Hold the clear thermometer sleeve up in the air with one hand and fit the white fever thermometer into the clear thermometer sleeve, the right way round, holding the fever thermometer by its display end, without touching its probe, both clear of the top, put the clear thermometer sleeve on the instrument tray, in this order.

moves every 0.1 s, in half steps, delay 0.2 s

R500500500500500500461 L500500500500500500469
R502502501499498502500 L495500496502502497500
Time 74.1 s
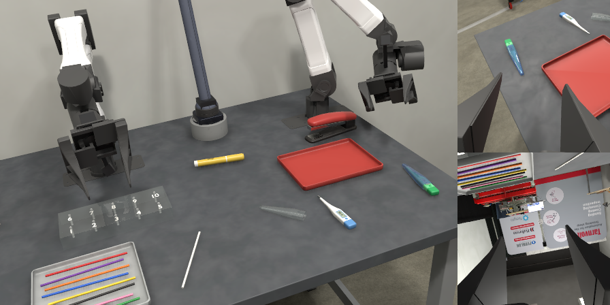C529 R437623438538537415591500541075 L584625508487547413408527529075

R505504507499496504500 L489502491505504494500
R510506510497492508500 L479502481508510486500
R519506515496488512500 L466500468512518479500
R524506519494484513500 L459498458515522471500
R526504518493482515500 L454494451518524468500
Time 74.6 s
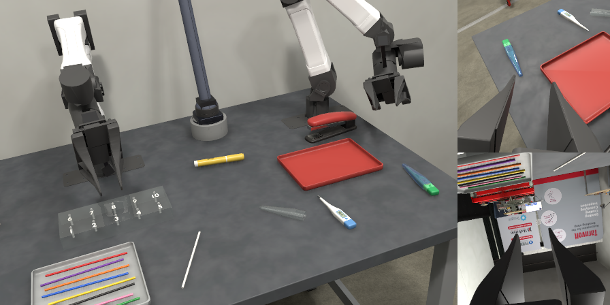C529 R439624440541537417589506546036 L580625504485553417413533537044

R528504519492482517500 L454492448517526465500
R528504519490482515500 L455490447517526465500
R530502521490480515500 L454492446517526465500
R529500518489480514500 L452496447517526465500
R530498516489480514500 L450498448519528466500
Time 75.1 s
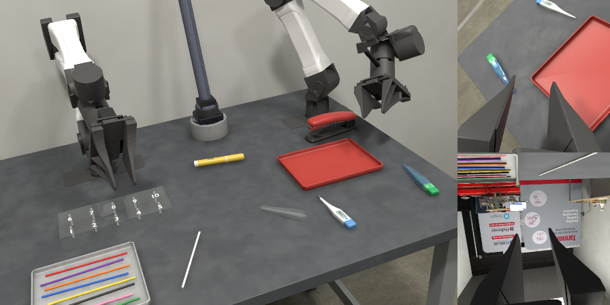C529 R446623444549536420580518557036 L570625493484567428432545557044

R531498519487482513500 L448500449520528468500
R531498519487482513500 L449504452520528468500
R531500519486482514500 L448508456520528468500
R530500516486480514500 L448508456520528468500
R529502518487480513500 L449508452522528466500
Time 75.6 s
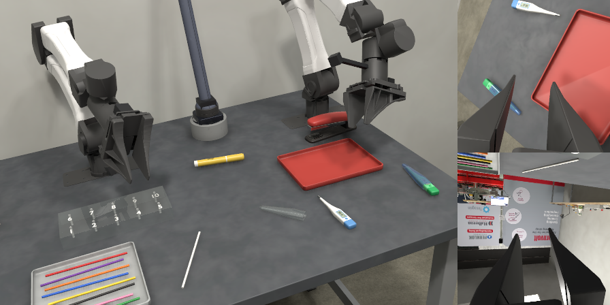C529 R452623447555535424570530565036 L560625484488579440455549574044

R529502518489482514500 L450508450520530465500
R529504518489482514500 L450510450520530465500
R529506518488482516500 L452512452519528466500
R529504518486482514500 L450514450519528466500
R531502519487480513500 L450514450519528466500
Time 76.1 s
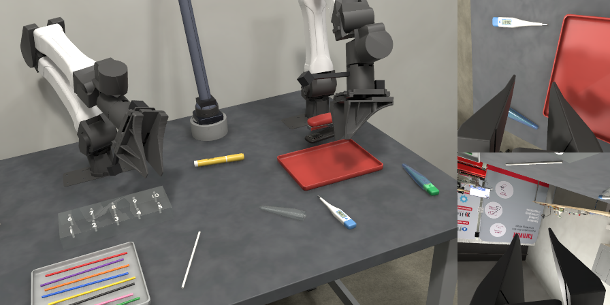C529 R459624451563534430555543571036 L549627473499589455486544589044

R531500519486480512500 L450516450520530468500
R529500518486482512500 L452518452520530468500
R531502519486482512500 L450520453522528466500
R532502518486482512500 L449522452520528465500
R531504519486482512500 L449524452519528466500
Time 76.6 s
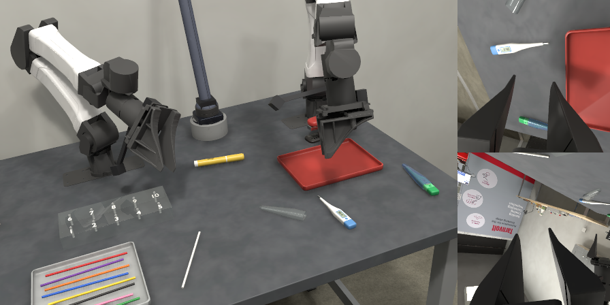C529 R465623456570533436541555573036 L539631462513594467515531594044

R531502519486482512500 L450528450519530466500
R530502521486480512500 L452530452520528468500
R528502519484482510500 L454530451520528468500
R526502518484482510500 L455530454519526469500
R523502516485484509500 L463528463517522472500
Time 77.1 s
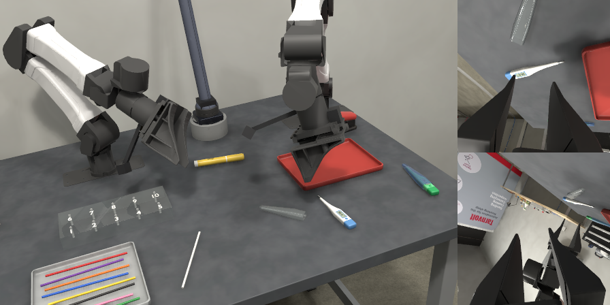C529 R471623459575532442527564572036 L529635452528593475537514592044

R517502511489488507500 L470524474512518479500
R511502506 L482518484508512486500
hold
hold
hold
